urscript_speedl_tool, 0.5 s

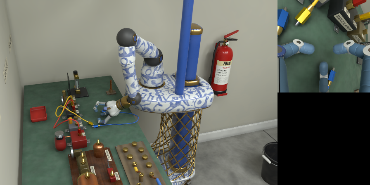R -206 908 1372, -81 56 18, -9 -42 90, 39, tips 0 -28 133, 23 14 133, -23 13 132. Base. Camera 1750, 1 48 88, 100 -2 0

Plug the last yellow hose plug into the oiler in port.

speedl(in_tool([0.039, -0.004, -0.019, 0.05, -0.22, 0.12]), a=5)
rq_move(186)
set_thumb([0.000, 0.000, 0.000])
set_index([0.000, 0.000, 0.000])
set_middle([0.000, 0.000, 0.000])
set_base([0.000, 0.000, 0.000])
